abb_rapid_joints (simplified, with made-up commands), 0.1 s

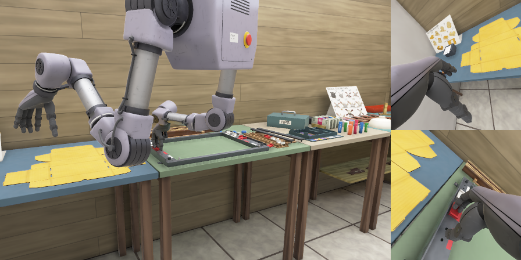R joints 2 -1 90 -19 -64 34, 479 -306 50, -6 3 -100, 87 -50 -6, 53, tips 15 12 124, 24 80 126, 5 81 126, -11 40 65, -27 38 59. L joints 1 11 133 9 -96 8, 430 300 255, 0 0 -100, -100 0 0, 96, tips 15 12 123, 26 -105 124, 5 -106 125, -16 -106 122, -40 -102 103. Torso joints 731. Base. Camera -449 790 462, 53 -82 -22, -84 -54 0
T_ROB_R: MoveAbsJ [2.2,-1.3,90.0,-19.0,-63.6,33.6], v10, fine, tool0;
T_ROB_R: g_MoveTo 53.2;
T_ROB_R: Set_thumb [14.9,12.3,124.4];
T_ROB_R: Set_index [23.5,80.4,125.6];
T_ROB_R: Set_middle [5.0,80.6,125.5];
T_ROB_R: Set_ring [-11.4,40.5,65.5];
T_ROB_R: Set_little [-27.1,37.8,58.8];
T_ROB_L: MoveAbsJ [0.9,11.2,133.1,9.1,-96.3,7.7], v10, fine, tool0;
T_ROB_L: g_MoveTo 96.0;
T_ROB_L: Set_thumb [15.0,12.0,123.1];
T_ROB_L: Set_index [25.9,-105.4,124.4];
T_ROB_L: Set_middle [5.0,-106.2,125.3];
T_ROB_L: Set_ring [-16.1,-106.4,121.7];
T_ROB_L: Set_little [-39.7,-102.0,103.2];
Set_torso [731.3];
Set_base [0.0,0.0,0.0];

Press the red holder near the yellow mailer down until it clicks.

T_ROB_R: MoveAbsJ [1.6,-1.6,88.2,-19.6,-61.6,34.4], v80, fine, tool0;
T_ROB_R: g_MoveTo 52.3;
T_ROB_R: Set_thumb [14.9,13.1,124.4];
T_ROB_R: Set_index [23.6,80.2,125.6];
T_ROB_R: Set_middle [5.0,80.3,125.5];
T_ROB_R: Set_ring [-11.6,40.8,65.4];
T_ROB_R: Set_little [-27.2,37.4,59.5];
T_ROB_L: MoveAbsJ [0.7,11.4,133.2,9.2,-96.3,7.8], v10, fine, tool0;
T_ROB_L: Set_thumb [15.0,11.9,123.1];
Set_base [0.0,-0.2,0.0];
